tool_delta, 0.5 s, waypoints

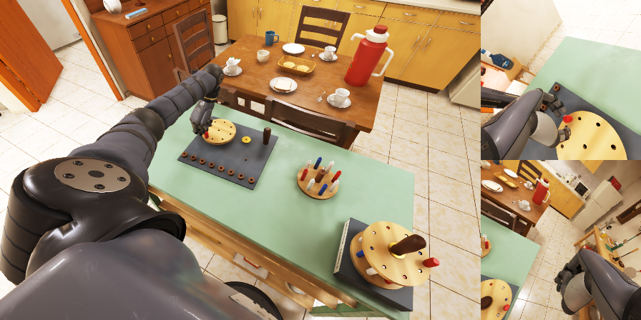R 515 268 127, 0 100 0, 63 0 78, 0, tips 21 44 80, 18 48 125, 6 44 75, -10 40 66, -23 39 60. L -142 583 618, 18 97 16, 72 -24 66, 28, tips 15 -26 125, 24 -69 126, 6 -68 125, -10 -40 66, -21 -39 60. Base. Head 39 52. Camera 673, 0 79 61, 100 0 0

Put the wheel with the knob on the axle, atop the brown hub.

R499500501t500500500i500500500m500499500r500500501l500499501 L500493529500500501484t500492500i500509500m500507500r500500499l500500499 B500500500
